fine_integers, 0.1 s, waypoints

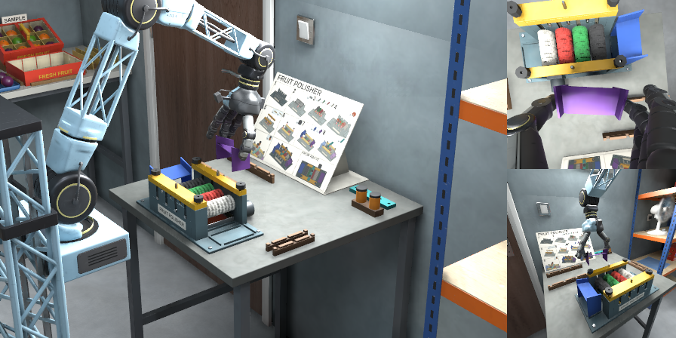R 623 30 182, -27 5 -96, 20 98 0, 106, tips 0 -68 176, 30 98 176, 0 62 178, -30 102 174. Base. Camera -761 -1801 1104, 57 72 -40, 78 -62 0
62276,3002,18189,-2894,-28460,-392,10634,0,-6800,17605,3034,9793,17562,0,6164,17822,-3034,10162,17419,0,0,0

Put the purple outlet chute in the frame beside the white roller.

60267,-2053,19374,-7594,-27728,-989,9116,0,-5356,17610,3034,9783,17569,0,4164,17720,-3034,10787,17058,1,0,2
